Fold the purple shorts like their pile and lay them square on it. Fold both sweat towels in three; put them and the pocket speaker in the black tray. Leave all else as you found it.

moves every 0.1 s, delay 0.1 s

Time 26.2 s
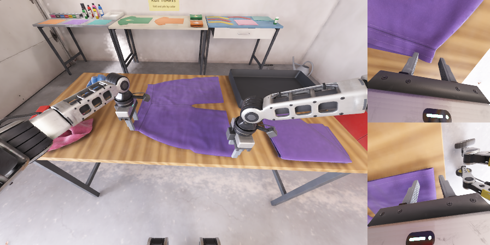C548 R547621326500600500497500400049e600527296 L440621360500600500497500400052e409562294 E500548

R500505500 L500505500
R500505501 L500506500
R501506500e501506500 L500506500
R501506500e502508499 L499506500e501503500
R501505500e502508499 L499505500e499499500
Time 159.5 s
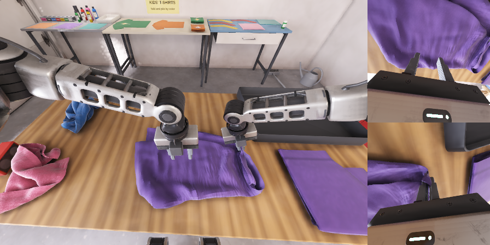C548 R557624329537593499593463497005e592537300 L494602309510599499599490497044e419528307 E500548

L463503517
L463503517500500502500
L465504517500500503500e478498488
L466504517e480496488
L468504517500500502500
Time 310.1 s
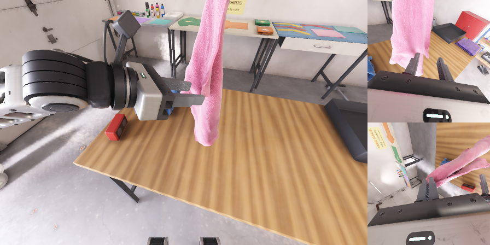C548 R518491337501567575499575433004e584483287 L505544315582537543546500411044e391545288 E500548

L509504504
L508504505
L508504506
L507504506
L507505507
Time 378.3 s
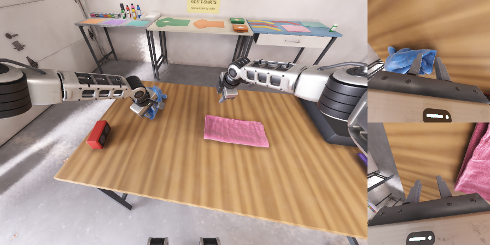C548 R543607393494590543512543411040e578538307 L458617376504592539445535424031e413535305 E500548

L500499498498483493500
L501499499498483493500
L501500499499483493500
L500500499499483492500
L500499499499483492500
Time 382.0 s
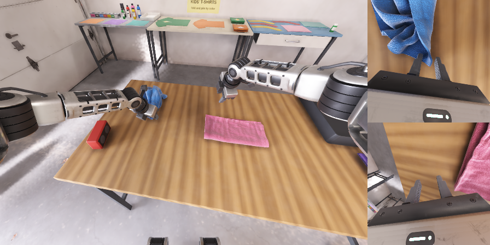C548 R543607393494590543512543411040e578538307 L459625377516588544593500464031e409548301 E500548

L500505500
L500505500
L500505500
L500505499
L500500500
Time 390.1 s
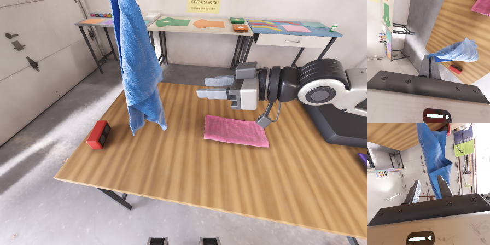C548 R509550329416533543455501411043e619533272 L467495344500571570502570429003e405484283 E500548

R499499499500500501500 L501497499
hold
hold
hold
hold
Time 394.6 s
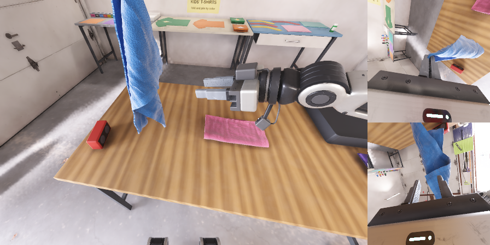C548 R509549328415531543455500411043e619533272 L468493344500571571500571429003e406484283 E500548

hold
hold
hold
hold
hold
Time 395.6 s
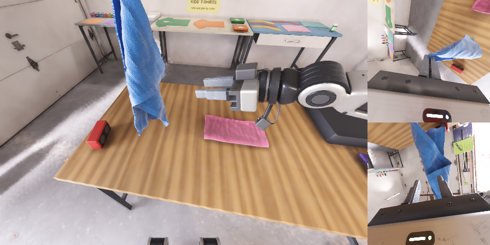C548 R509549328415531543455500411043e619533272 L468493344500571571500571429003e406484283 E500548

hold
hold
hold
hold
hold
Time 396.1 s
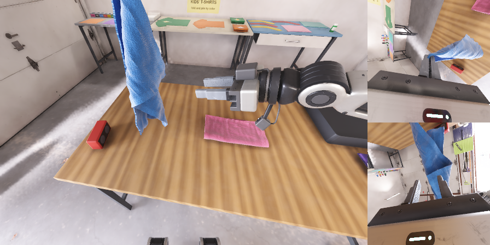C548 R509549328415531543455500411043e619533272 L468493344500571571500571429003e406484283 E500548

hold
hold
L500500501500503500500
L501499501500506500500
L502499501500507500500
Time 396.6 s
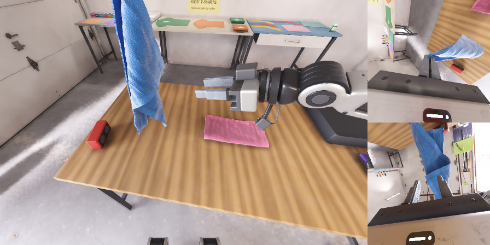C548 R509549328415531543455500411043e619533272 L468493344501571571499571429003e405484283 E500548

L503500501500508500500e495503498
L503500502500510500500
L502499502500511500500
L502500502500511500500
L503500502500511500500
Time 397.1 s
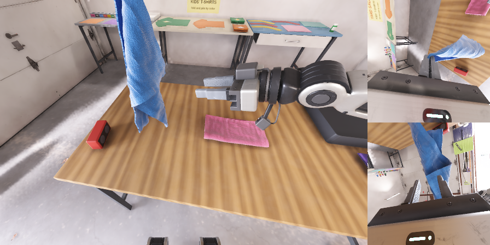C548 R509549328415531543455500411043e619533272 L469492345512571570487571430003e402486283 E500548

L504500502500512500500
L504499502500513500500
L503499502500514500500
L503500501500514500500
L503500501501514500500
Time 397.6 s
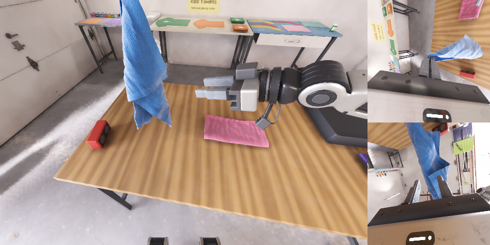C548 R509549328415531543455500411043e619533272 L471492346527571565472570435003e400491284 E500548

L504500502500515500500
L504499502500515500500e497506502
L504499501500515500500
L503500501500515500500
L503500501500515500500
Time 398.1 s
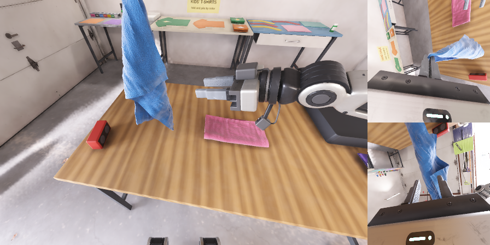C548 R509549328415531543455500411043e619533272 L472492346544571555456571445003e398495285 E500548

L503499501500515500500
L504499501500515500500
L504500501500515500500
L503500501500514500500
L502500500500514500500
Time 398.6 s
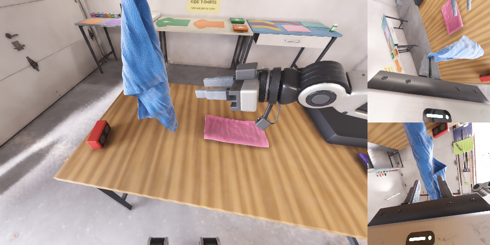C548 R509549328415531543455500411043e619533272 L474492347557571541442571459003e399498289 E500548

L502500500501513500500
L502500500501512500500
L502499500500512500500e507499505
L502499501500511500500
L502499501500511500500
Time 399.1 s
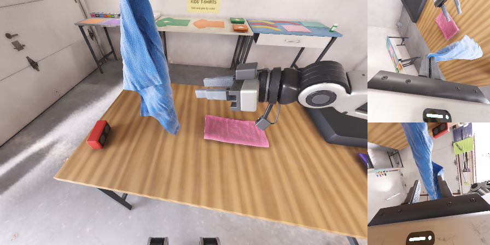C548 R509549328415531543455500411043e619533272 L475492347566571527435571474003e402500292 E500548

L501500500500510500500
L501500500500509500500
L501500500500508500500
L501500500500506500500
L501500500500504500500
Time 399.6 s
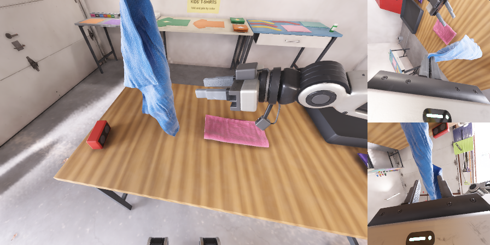C548 R509549328415531543455500411043e619533272 L476492347569571515431571485003e406501295 E500548

hold
hold
hold
hold
hold
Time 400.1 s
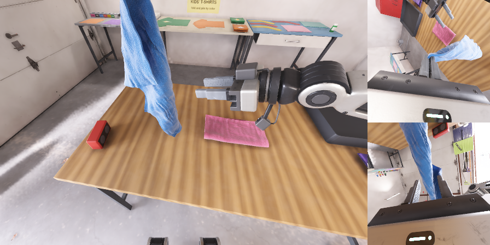C548 R509549328415531543455500411043e619533272 L476492347570571512430571488003e407501296 E500548

hold
hold
hold
hold
hold
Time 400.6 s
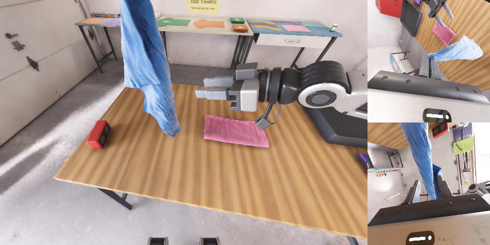C548 R509549328415531543455500411043e619533272 L476492347570571512431571487003e407501296 E500548

hold
hold
hold
hold
hold
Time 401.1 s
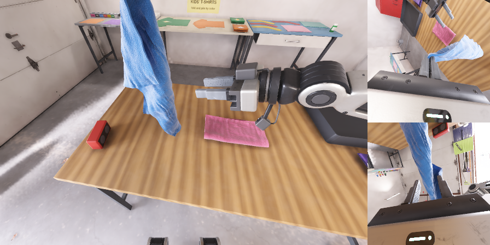C548 R509549328415531543455500411043e619533272 L476492347570571512431571487003e407501296 E500548

hold
hold
R496498500
R492497500500499500500
R489496500500498501500
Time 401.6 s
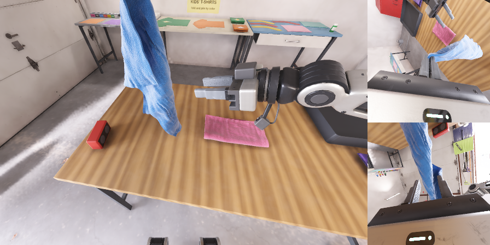C548 R507549328415531543455500411043e619534272 L476492347570571512430571487003e407501296 E500548

R488496500500497501497
R487495500500497501500
R486495499501497501500
R485496500501497501500
R484496500500497501495
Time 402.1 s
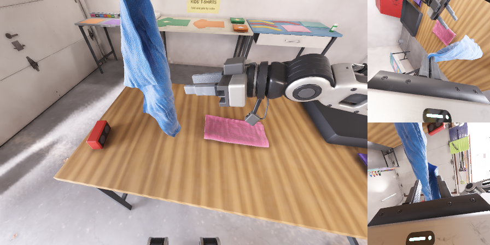C548 R501547328412529538460500408040e616534278 L476492347570571512430571487003e407501296 E500548

R484496500500496501500
R484496500501496501500
R484497501501496501500
R484498501500496501495
R484498502500496501500e488497513
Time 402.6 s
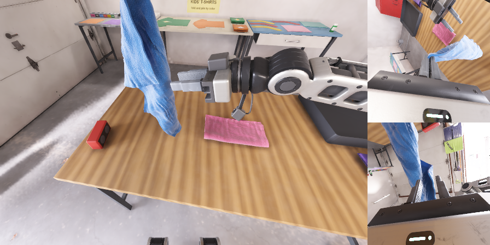C548 R492545328409527532466500406029e610534285 L476492347570571512430571487003e407501296 E500548

R485499502500496501500e489497512
R486500503e489499511
R487500503e490502510
R488500503e490503509
R488502503e489504509
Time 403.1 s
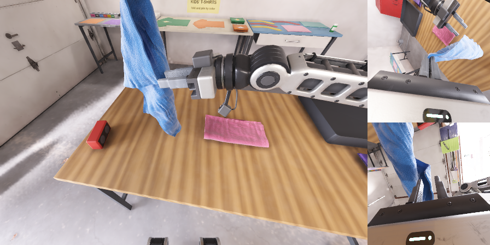C548 R484544330408526528471500404030e604534292 L476492347570571512430571487003e407500296 E500548

R489503503e490504508
R490503503e491504507
R491503503e492504506
R492503503e493505505
R493503502e495504504
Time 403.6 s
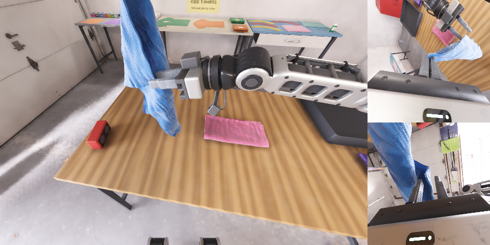C548 R479546331408527528470500404030e599536296 L476492347570571512430571487003e407501296 E500548

R494503502e494503504
R494503502e496504503
R495503502e495503503
Re499501501
hold
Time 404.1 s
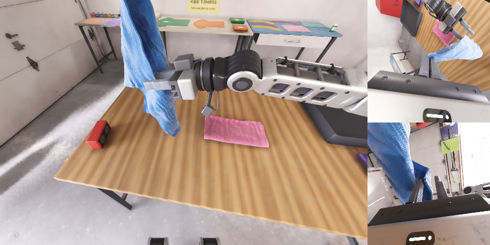C548 R476547332408526528470500404030e596538298 L476492347570571512431571487003e407501296 E500548

R500500500
hold
R500500500500500500488
hold
hold
hold
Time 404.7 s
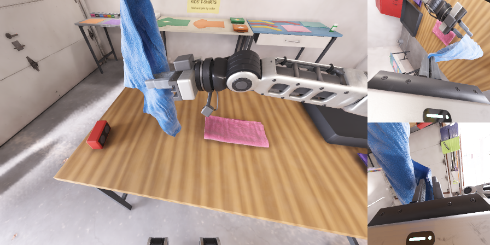C548 R476548333408526528470500404018e596538298 L476492347570571512431571487003e407501296 E500548

R500500500500500500491
hold
R500500500500500500492
hold
hold
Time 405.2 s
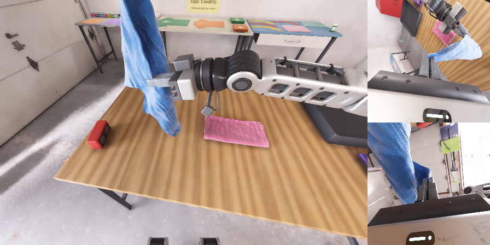C548 R476548333408526528470500404003e596538298 L476492347570571512431571487003e407501296 E500548

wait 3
R502499499500500499500 L497501499500498501500
R504497498500500496500 L495501498499496502500
R505496497500500494500 L493501498499495502500
R505495496500500494500 L493502498498495502500
R506495497500500494500 L492503498498495502500
R506494496500501493500 L492503498498494503500
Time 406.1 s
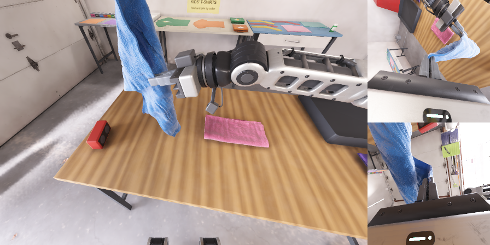C548 R478546331410533528470502405003e597534298 L474492347567573515430569481003e405501295 E500548

R506494496500501493500 L491503497498493503500
R506493496500500493500 L491503496497493503500
R507493496499500492500 L490504497497493503500
R507493495499500491500 L490504497497492504500e494495493
R508493495500500491500 L490504496497492504500e493495492
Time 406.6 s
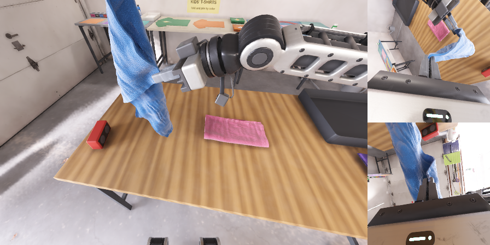C548 R481543329415544529470505405003e598526297 L469494345561577520430564470003e402500292 E500548

R508492495500501490500 L490504495496491504500
R508492495500501490500 L489505496496491504500
R507492495500500490500 L489505496496491504500
R507491495500500490500 L488505495497490504500
R507490495499501489500 L489505495497490504500
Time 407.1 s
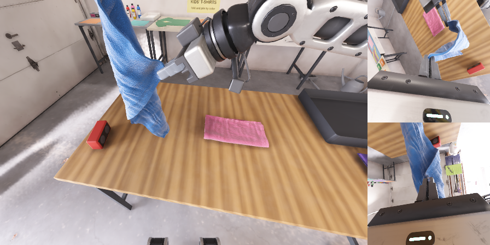C548 R485539327425559529471510405003e597518297 L463497343552582524431557455003e398499289 E500548

R507490495499501489500 L489505494496490504500
R507490496500500489500e493478498 L489505494496490504500
R507490496500500489500e492479498 L489506494496490504500
R507490496500501489500 L489506494496490504500
R506490495499501489500 L489505493496490504500
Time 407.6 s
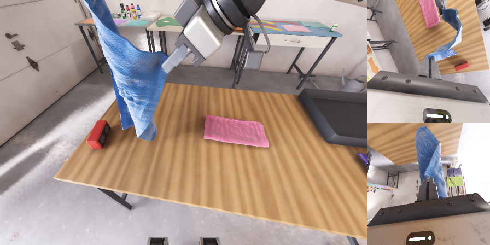C548 R489533324438573529472514405003e593507296 L457500340541587527437549439003e396498285 E500548

R506489496499500488500 L490505493497489504500
R506489496499500488500 L490506493497489503500
R506489496499500489500 L490506493496490503500
R506489496499500489500 L490506493496490503500e495496492
R505489496499500489500 L491506493497490503500
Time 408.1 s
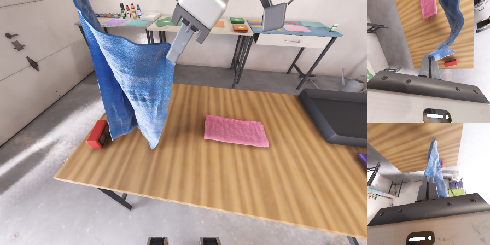C548 R492528322455585528475518405002e587498296 L452503336530591529448541425003e393497283 E500548

R505489496499501489500 L491506493497490503500
R505490496499501489500 L491506494497490503500
R505490497500500489500 L492506494497490503500
R504490497500500490500 L492506493497490503500
R504490497499500490500 L493505493497491503500
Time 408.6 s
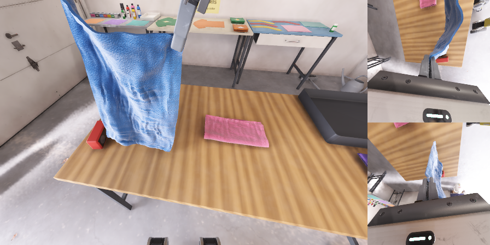C548 R495522320473592527478521405002e579490295 L447506333520594528460534415003e391496280 E500548

R504490497499500491500 L493505494498492503500
R503491498500500491500 L493505494498492503500
R503491498500500492500 L494505494498492502500
R502491497499500492500 L494505494498492502500
R502491497499500493500e488489495 L494505495497493502500e498496494
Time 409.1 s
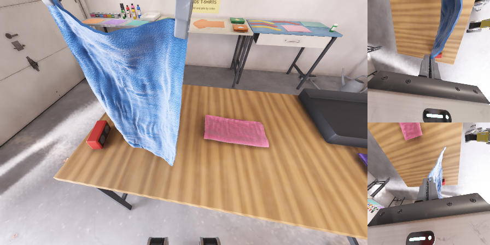C548 R497517318489596526482523404002e572485294 L444509329511596527473529408003e390496278 E500548

R502492498500500493500 L495504495498494502500e498494492
R502493498500500493500 L496503495498494501500e498495493
R502494499500500494500 L497504495498494501500
R501494499500500495500 L497503496498495502500
L498502498
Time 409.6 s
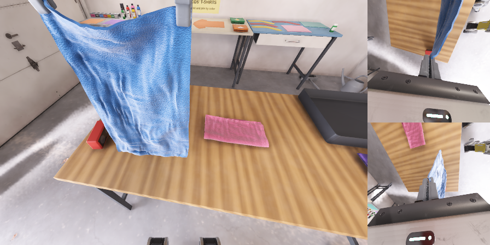C548 R498513317501597525485524404002e566480292 L441511327505597524483525405003e389494275 E500548

hold
hold
L500500500
hold
hold
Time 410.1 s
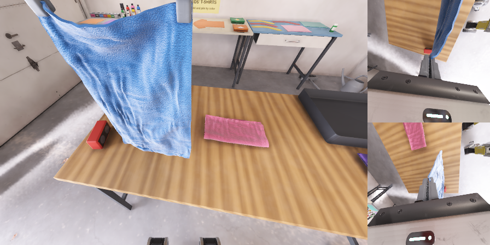C548 R498512317503597524485525404002e564479291 L440512326503597523485524404003e389494275 E500548

hold
hold
hold
hold
hold
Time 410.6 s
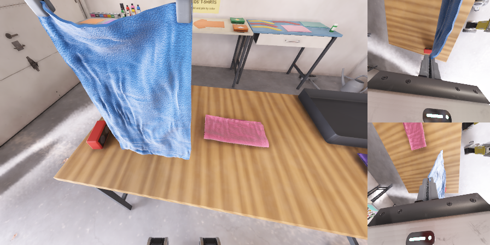C548 R498512317503597524485525404002e565480291 L440512326503597523484524404003e389494275 E500548

hold
hold
hold
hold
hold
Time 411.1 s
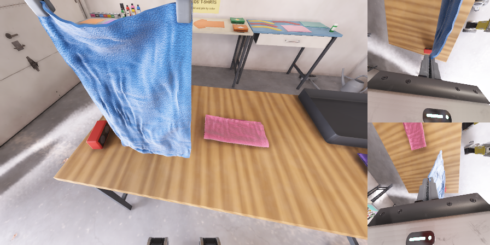C548 R498512317503597524485525404002e565480291 L440512326503597523484524404003e389494275 E500548

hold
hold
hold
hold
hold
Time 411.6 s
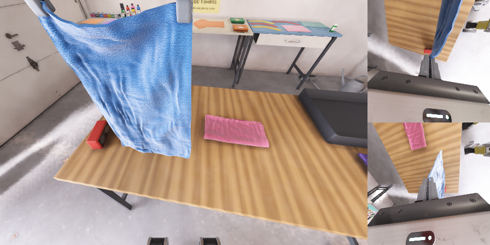C548 R498512317503597524485525404002e565480291 L440512326503597523484524404003e389494275 E500548

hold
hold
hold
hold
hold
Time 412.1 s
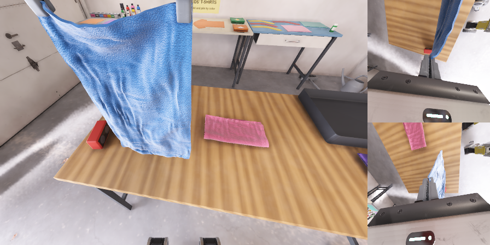C548 R498512317503597524485525404002e565480291 L440512326503597523484524404003e389494275 E500548

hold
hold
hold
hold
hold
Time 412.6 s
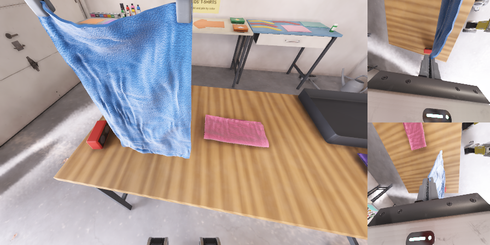C548 R498512317503597524485525404002e565480291 L440512326503597523484524404003e389494275 E500548

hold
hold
R500500496498500500500 L499501496499500500500
R500501492497500500500e501495495 L498503492498500500500
R499502490497500500500e502493493 L498503490498500500500
